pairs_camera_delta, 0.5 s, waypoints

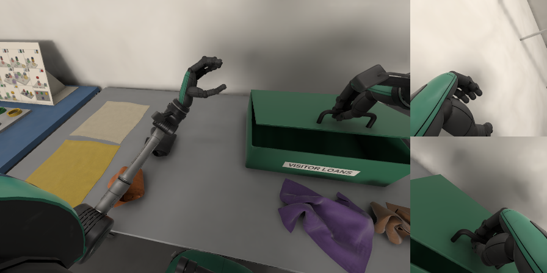R 328 -48 378, 8 54 84, 18 -84 52, 0, tips 15 46 121, 21 53 124, 5 51 123, -12 55 121, -26 60 109. L 40 -172 437, 97 -18 -18, 20 98 9, 52, tips 15 -13 124, 21 -80 125, 4 -80 125, -12 -80 121, -28 -83 109. Base. Head 19 40. Camera 480, -5 -67 -74

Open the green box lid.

R: position x=+4 y=-59 z=-21 rotation rx=-6.3 ry=-0.7 rz=+1.3 thumb thumb_x=+6 thumb_y=+27 thumb_z=-15 index index_x=-1 index_y=-16 index_z=-8 middle middle_x=+0 middle_y=-5 middle_z=-2 ring ring_x=-1 ring_y=-2 ring_z=-1 little little_x=+1 little_y=-2 little_z=-1 | L: position x=+0 y=+0 z=+1 rotation rx=+0.1 ry=-0.5 rz=+0.7 grip=+1 thumb thumb_x=+0 thumb_y=-1 thumb_z=+0 index index_x=+0 index_y=+0 index_z=+0 middle middle_x=+0 middle_y=+0 middle_z=+0 ring ring_x=+0 ring_y=+0 ring_z=+0 little little_x=+0 little_y=+1 little_z=+0 | base forward=+0 left=+0 turn_left=+0.0 | head pan=-0.4 tilt=+0.0
